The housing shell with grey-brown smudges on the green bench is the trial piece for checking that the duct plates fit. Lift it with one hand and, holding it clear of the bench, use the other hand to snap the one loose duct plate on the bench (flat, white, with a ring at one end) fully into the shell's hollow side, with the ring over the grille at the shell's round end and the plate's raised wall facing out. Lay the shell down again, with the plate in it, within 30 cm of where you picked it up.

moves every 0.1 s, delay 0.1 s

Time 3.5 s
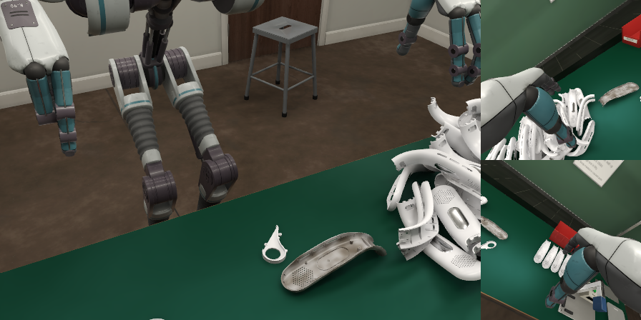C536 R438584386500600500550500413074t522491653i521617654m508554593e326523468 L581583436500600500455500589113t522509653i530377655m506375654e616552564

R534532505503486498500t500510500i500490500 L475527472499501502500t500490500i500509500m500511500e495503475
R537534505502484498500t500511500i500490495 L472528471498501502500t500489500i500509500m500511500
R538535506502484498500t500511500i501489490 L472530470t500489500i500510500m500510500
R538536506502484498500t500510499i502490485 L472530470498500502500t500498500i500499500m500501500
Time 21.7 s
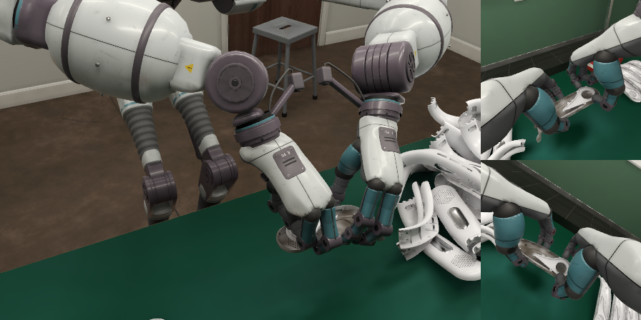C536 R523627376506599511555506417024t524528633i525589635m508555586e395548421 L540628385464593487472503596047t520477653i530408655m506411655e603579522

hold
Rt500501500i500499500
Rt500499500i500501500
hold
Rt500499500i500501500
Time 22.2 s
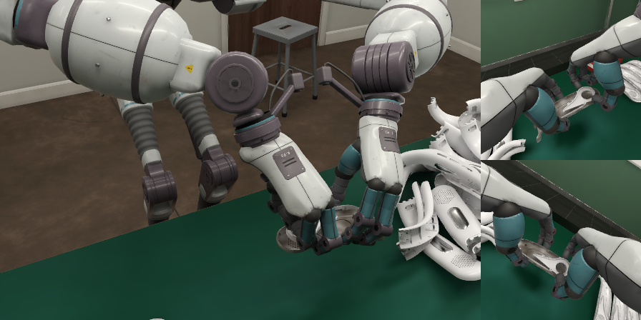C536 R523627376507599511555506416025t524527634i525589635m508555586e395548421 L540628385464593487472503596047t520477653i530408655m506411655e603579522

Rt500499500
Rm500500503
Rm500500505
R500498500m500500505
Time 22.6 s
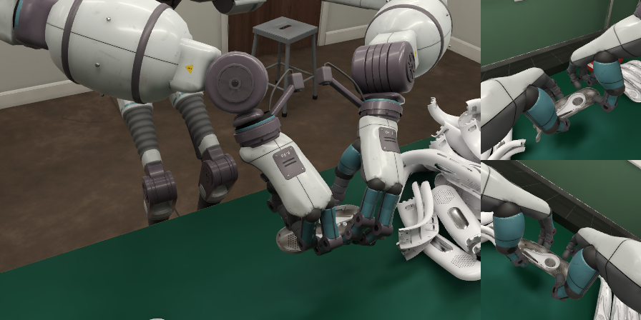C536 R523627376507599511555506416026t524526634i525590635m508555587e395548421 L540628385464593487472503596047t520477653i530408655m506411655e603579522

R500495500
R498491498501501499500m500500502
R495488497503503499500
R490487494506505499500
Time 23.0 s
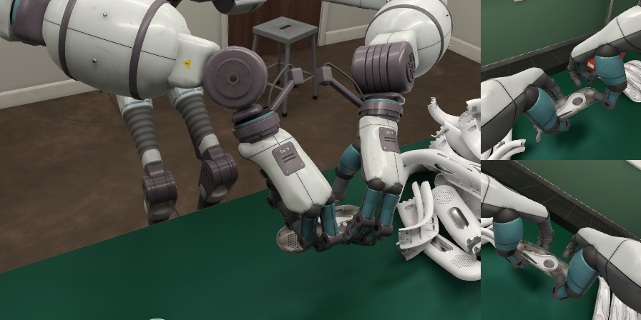C536 R523624376507599512554506416026t524526634i525590635m508555592e394548422 L540628385464593487472503596047t520477653i530408655m506411655e603579522

R486488492509507498500
R482489489511509498500
R479490488512509498500
R479490487513510497500
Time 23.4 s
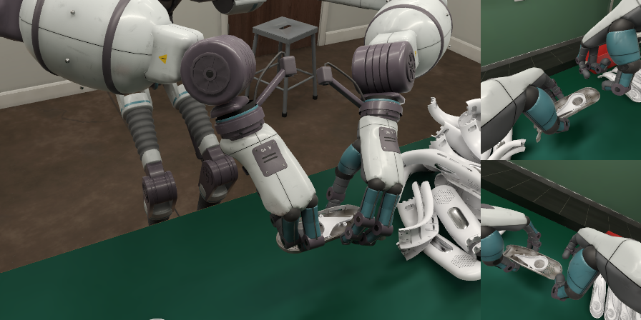C536 R516619372512596524544517412026t524526634i525590635m508555593e390547422 L540628385464593487472503596047t520477653i530408655m506411655e603579522

R479491488513510497500e486510500
R481492489512509497500e488509500
R483493490511508498500
R487493492508506499500
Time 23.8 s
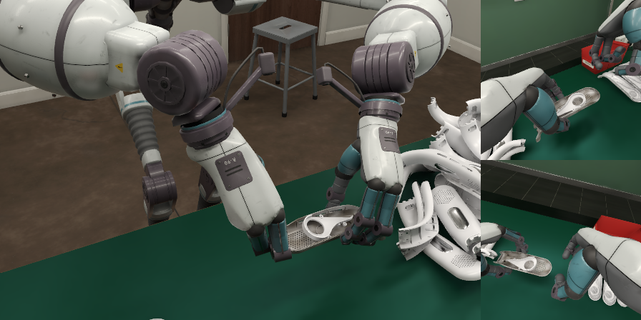C536 R508615368521590539533532411026t524526634i525590635m508555593e385550422 L540628384465593487472503596047t520477653i530408655m506411655e603579522

R492496496505504499500
R496498498503502500500
hold
R501500500500500500500
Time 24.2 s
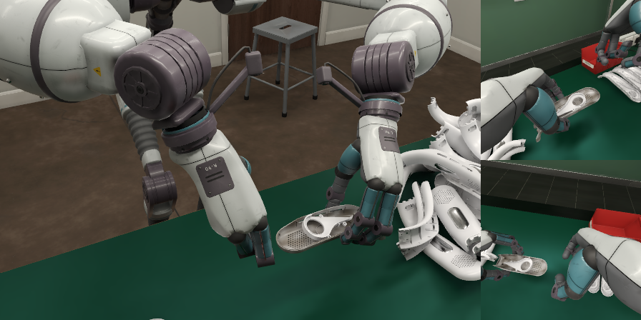C536 R505613367523586545529538412026t524526634i525590635m508555593e383551422 L540628385465593487472503596047t520477653i530408655m506411655e603579522

hold
R500500500
hold
R499500500t501498500i500502501 L500499500
R493499498t500497501i499504502 L499496500
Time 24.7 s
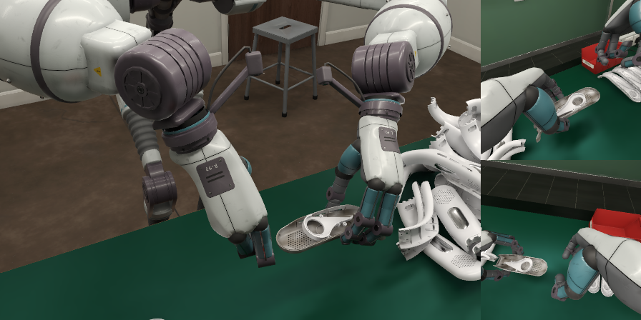C536 R505613366524586545529538412026t524526634i525590635m508555593e383551422 L540628385464593487472503596047t520477653i530408655m506411655e603579522

R485496496 L497491500500500499500
R474493493499499500500t500498501 L495488499500502497500
R466492492498498500500 L494489497501505495500
R463494496496495501500 L495495494501508492500
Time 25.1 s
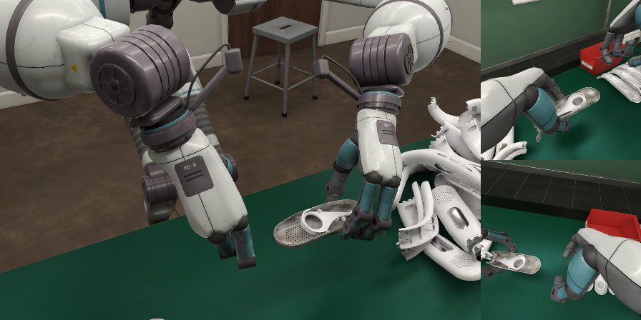C536 R499612365523587544529537412031t524523634i524593637m508555593e379551424 L539625384466593487473503596047t520477653i530408655m506411655e602577521

R465497500494492502500e470504509 L496501490501510489500e489489485
R470499505491489502500 L496506489502512488500
R473501508489486502500 L496508488502513487500
R473502510489485502500 L496509488502513487500
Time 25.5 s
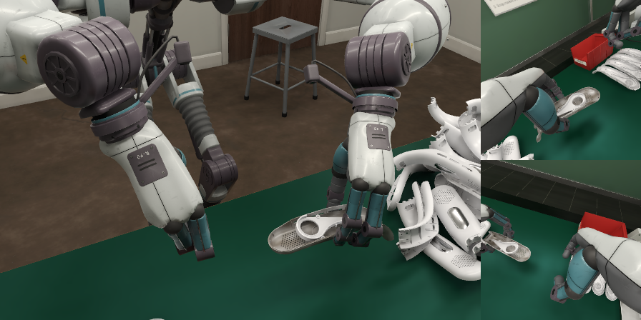C536 R483610364516592536540527413031t524523635i524594637m508555593e366552427 L538626381481598494490504599047t520477653i530408655m506411655e598574515

R473502511489486502500 L496508488502513487500
R473503511489486502500 L496508488502513486500
R474502511489485502500 L496509489502513486500
R473502511489485502500 L495509489501512487500e484494483
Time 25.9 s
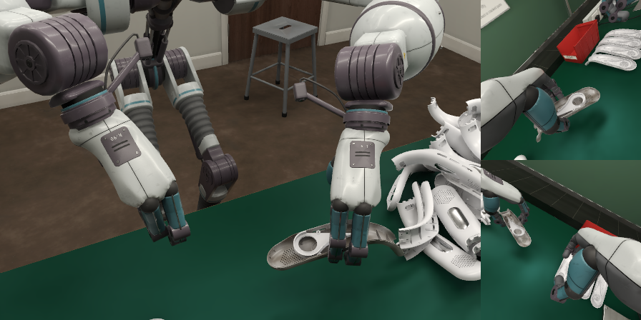C536 R471612368507597522558514420031t524523635i524594637m508555593e352553433 L537629376500600500510500599047t520477653i530408655m506411655e591572507

R473503511489486502500 L494509491501512487500e485494485
R474503510489487502500 L492506493500513487500e487494488
R477502509490488502500 L489504496498513487500
R483501507493490501500 L487501498496513487500
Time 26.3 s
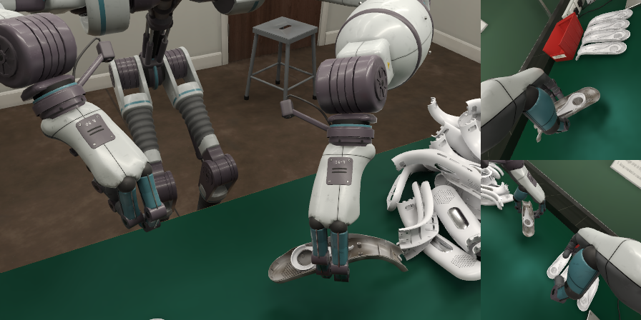C536 R459613372501600505573503432031t524523635i524594637m508555593e339557439 L535633372519598499529496596047t520477653i530408655m506411655e585570500

R489502505496493501500 L485502501496513487500
R495501502 L484502501496513488500
L485502500495513488500
L485502501495513488500e495493496
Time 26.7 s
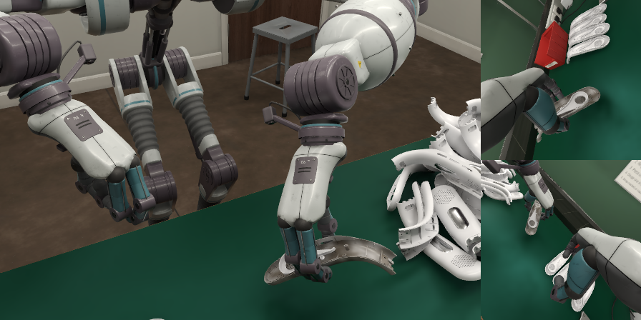C536 R455613373500600500579500438031t524523635i524594637m508555593e333559443 L529633371536593487546494589047t521477653i530408655m506411655e582568498

L485501502496513488500e495490497
L484500502495512488500
L485502503495511488500
L486501504494510488500
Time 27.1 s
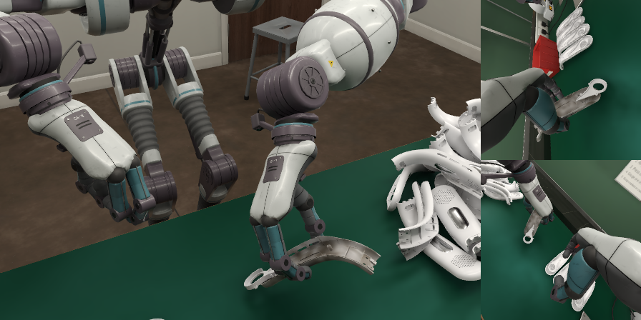C536 R455613373500600500579500438031t524523635i524594637m508555593e334559443 L524633371547585475559491580047t521477653i530408655m506411655e580565496

R500500500 L487500506493509489500
L487500507492507489500
L488500508492506489500
L488500509492506489500
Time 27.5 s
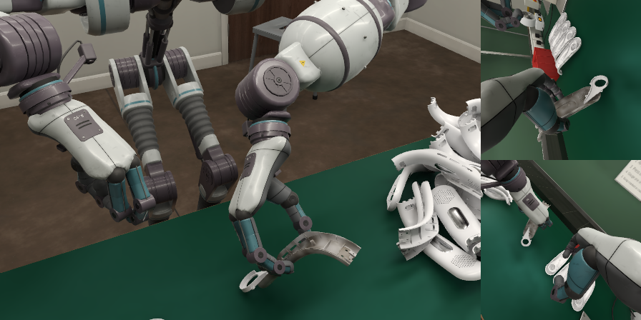C536 R455613373500600500579500438031t524523635i524594637m508555593e334559443 L518633373558570459568487573047t521477653i530408655m506411655e580564496

L489500509491506489500e500500500
L489500508492505490500e500500500
L490500507493505491500e499501499
L492500505494504493500e499501499
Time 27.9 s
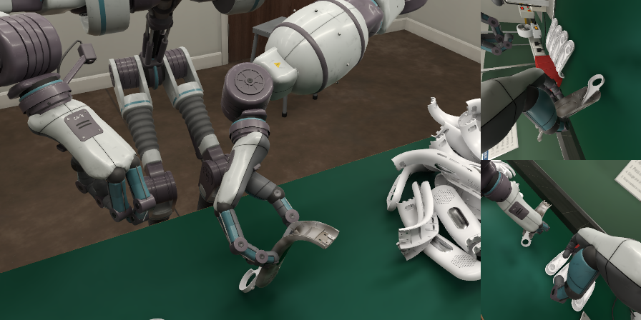C536 R455613373500600500579500438031t524523635i524594637m508555593e334559443 L514632376563555446571485569047t521477653i530408655m506411655e580564496

L495501504496502495500
hold
hold
hold
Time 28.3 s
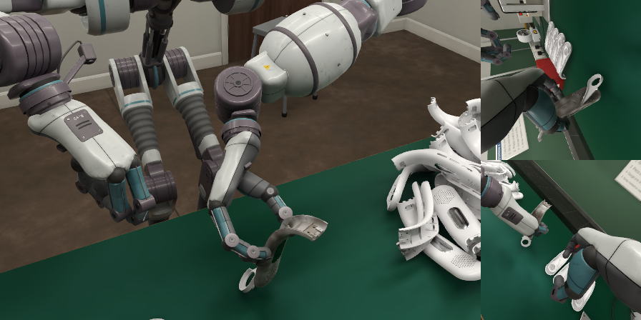C536 R455613373500600500579500438031t524523635i524594637m508555593e334559443 L512632377565549441572484567047t521477653i530408655m506411655e579564495

hold
hold
L502500499
L505501498
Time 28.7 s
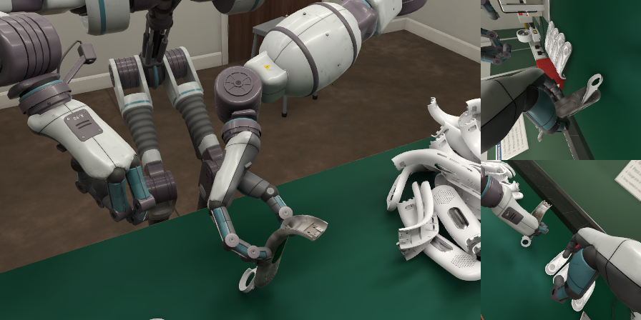C536 R455613373500600500579500438031t524523635i524594637m508555593e334559443 L512632377565549442572484567047t521477653i530408655m506411655e579564495

L509501497
L513502496
L516502495
L517501495
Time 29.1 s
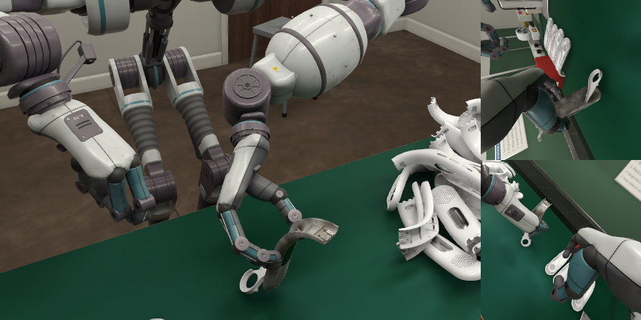C536 R455613373500600500579500438031t524523635i524594637m508555593e334559443 L516633376565549442572484567047t521477653i530408655m506411655e581565497

L518500494
L520500494
L520499494e507498507
L520497494e506494507
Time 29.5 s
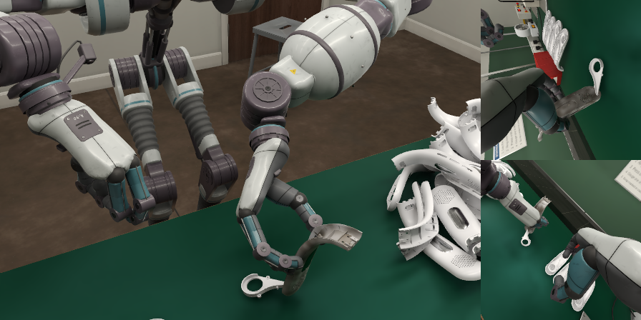C536 R455613373500600500579500438031t524523635i524594637m508555593e334559443 L524633373565549442572484567047t521477653i530408655m506411655e584565499

Re499503500 L520493493
L520490494
L515491496
L510492497
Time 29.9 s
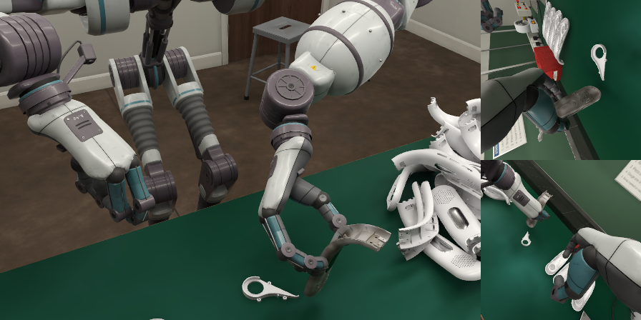C536 R455613373500600500578500438031t524523635i524594637m508555593e334560443 L533630371565549442572484567047t521477653i530408655m506411655e586563502

L504496498
hold
L500500500
hold
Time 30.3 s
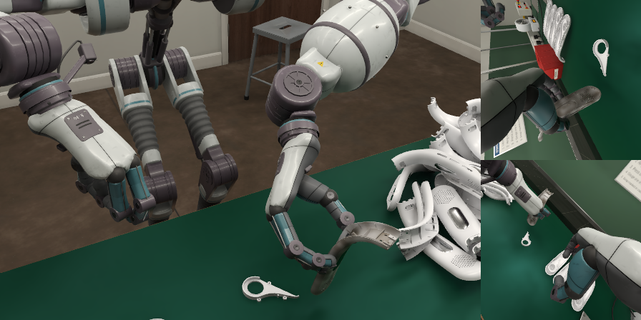C536 R455613373500600500579500438031t524523635i524594637m508555593e334560443 L534628370565549442572484567047t521477653i530408655m506411655e587562503

hold
L500500500
hold
L500499500500499502500
L501497502500497504500
L502495503501495508500
L502493504502493511500
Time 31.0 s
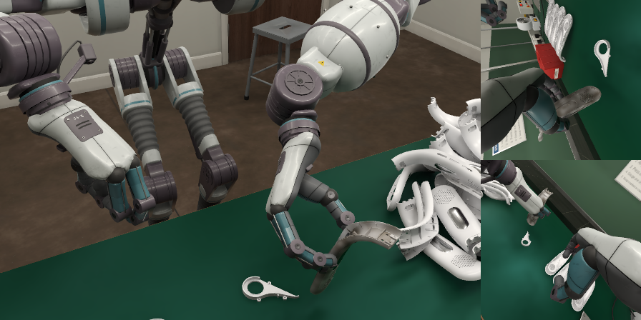C536 R455613373500600500579500438031t524523635i524594637m508555593e334560443 L535628370565550442572486568047t521477653i530408655m506411655e587562504

L503492505502491513500
L504492506502490514500e504500504
L504491506502489514500e504498505
R502501500500501500500 L504491506502490514500e505499506
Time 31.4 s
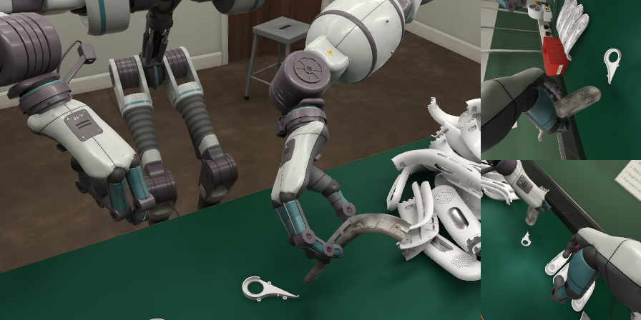C536 R455613373500600500579500438031t524523635i524594637m508555593e334560443 L536625373561564452564497577047t521477653i530408655m506411655e589563506

R507503501500504499500 L504489505501490514500
R511510502500508499500 L504495507502490515500
R517512501500511499500 L504494505502490515500
R521515502500513498500 L505495505502489514500
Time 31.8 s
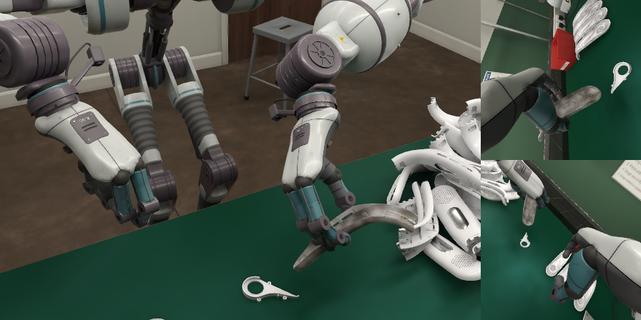C536 R458615374501600500575499433031t524523635i524594637m508555593e335559442 L537622376552577463551507586047t521477653i530408655m506411655e592563508

R524517503500515498500 L505495506502489514500
R524518503500516498500e521501486 L505495506502490514500
R525517503501516498500 L505497506502490514500e506502507
R525518502501516498500 L505497506502490515500
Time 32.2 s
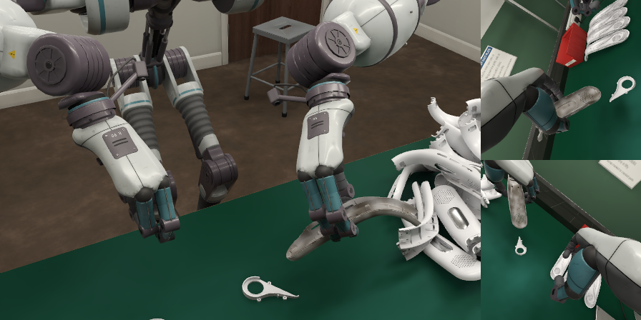C536 R467622375504600501559498419031t524523635i524594637m508555593e342558437 L538621379539588472534514593047t521477653i530408655m506411655e594566511

R525517502500516498500 L505496506502490515500
R525517503500516498500 L505497507502490514500
R525517503500516498500 L505497507502490514500
R525518503500516498500 L505497506502490515500
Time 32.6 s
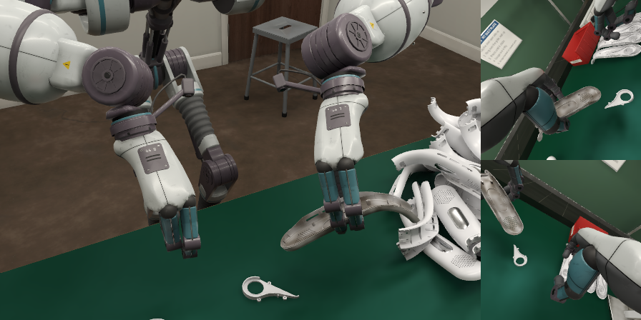C536 R478629376507600501538498407031t524523635i524594637m508555593e353558431 L540620382523595480517517597047t521477653i530408655m506411655e597568514

R525518503500516498500e532506485 L506499506502489515500
R525519503500516498500 L505500506502489514500
R524519503500516498500 L505501507502490514500
R524520503501515498500 L506502507502490514500
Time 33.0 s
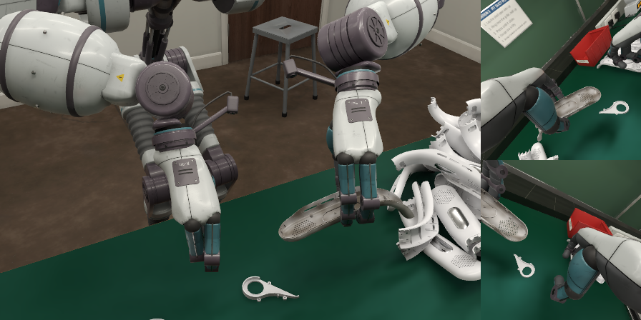C536 R489637377511599500514498401031t524523635i524594637m508555593e367560425 L541619385504599484497516599047t521477653i530408655m506411655e600571518

R525521504501514498500 L506501507502490515500e508507511
R524522504500513498500 L505501507502490514500
R521523505500511499500 L505502507502491513500
R519519504500509499500 L504501506502492512500
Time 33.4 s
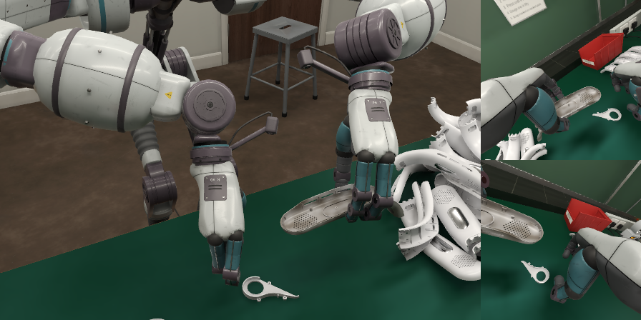C536 R499645378513599499495500400031t524523635i524594637m508555593e382563420 L542620388487598486482511598047t521477653i530408655m506411655e603575522

R514515503500506499500 L503502505501493509500
R509510502500504500500 L502501503501495506500
R503505501
L500500500500500501500
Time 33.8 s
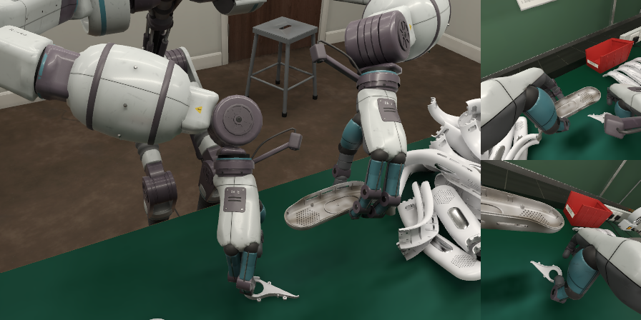C536 R506653380515599498483500401031t524523635i524594637m508555593e392566418 L543620390474595486469506595047t521477653i530408655m506411655e605578525

R500500500
hold
hold
R500500500
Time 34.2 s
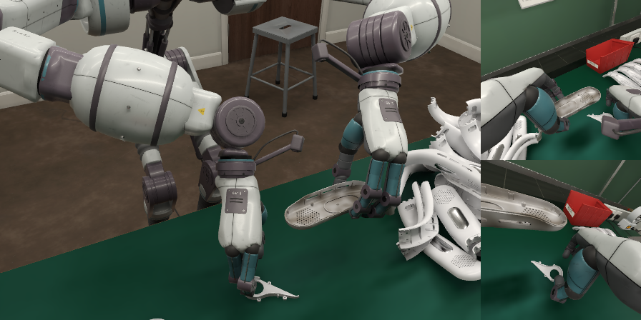C536 R506653380514599497482500402031t524523635i524594637m508555593e393566418 L543620390472595486469505595047t521477653i530408655m506411655e605578526

R500501500
R500504500500500499500
R501508501
R501514501
